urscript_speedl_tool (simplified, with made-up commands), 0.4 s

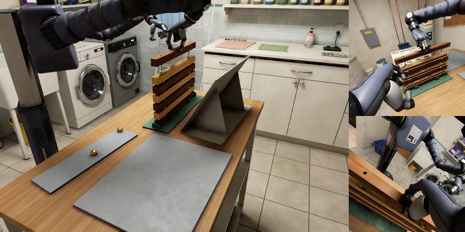R 7 241 1121, -2 100 -1, -91 -1 42, 22, tips 15 29 124, 23 66 125, 6 66 125, -10 42 56, -21 38 54. L -90 246 1370, -3 85 -52, -85 25 47, 19, tips 17 -23 107, 17 -71 108, 6 -44 74, -10 -40 66, -22 -39 59. Base. Camera 550, -1 46 89, 100 1 0

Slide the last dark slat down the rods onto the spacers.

right: speedl(in_tool([0.001, -0.002, 0.025, 0.00, 0.00, 0.00]), a=5)
right: rq_move(236)
right: set_thumb([0.000, 0.000, 0.000])
right: set_index([0.000, 0.000, 0.000])
right: set_middle([0.000, 0.000, 0.000])
right: set_ring([0.000, 0.000, 0.000])
right: set_little([0.000, 0.000, 0.000])
left: speedl(in_tool([0.000, 0.000, 0.000, 0.00, 0.00, 0.00]), a=5)
left: rq_move(204)
left: set_thumb([0.000, 0.000, 0.000])
left: set_index([0.000, 0.000, 0.000])
left: set_middle([0.000, 0.000, 0.000])
left: set_ring([0.000, 0.000, 0.000])
left: set_little([0.000, 0.000, 0.000])
set_base([0.000, 0.000, 0.000])
